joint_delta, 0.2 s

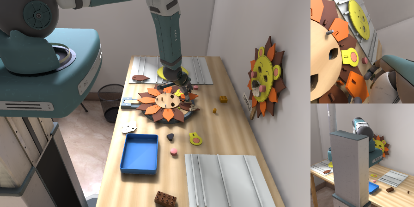R joints -49 82 86 -32 -37, 455 436 52, 42 -8 -91, 21 98 1, 27, tips 16 18 107, 16 76 108, 6 45 63. Torso joints 850. Base. Camera 318 -428 695, -3 78 -62, 100 4 0

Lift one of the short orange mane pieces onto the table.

R504472527501499485t500509498i502490497m500500500 B500500500
